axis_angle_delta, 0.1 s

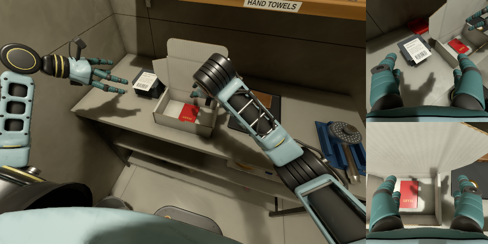R 525 32 133, 60 0 -80, -3 -100 -2, 112, tips 19 -66 131, 19 66 131, -19 66 131, -19 -66 131. L 473 368 180, 65 -50 -57, -62 -79 0, 112, tips 19 66 131, 19 -66 131, -19 -66 131, -19 66 131. Base. Head 16 54. Camera 123 22 505, 56 16 -81, 27 -96 0

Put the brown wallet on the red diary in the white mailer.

right position: -0.3 -6.9 -0.5; rotation: -0.16 -0.98 0.15 1.3; thumb: 0.0 0.0 0.0; index: 0.0 0.0 0.0; middle: 0.0 0.0 0.0; ring: 0.0 0.0 0.0
left position: 0.0 0.0 0.0; rotation: 0.60 0.41 0.68 0.1
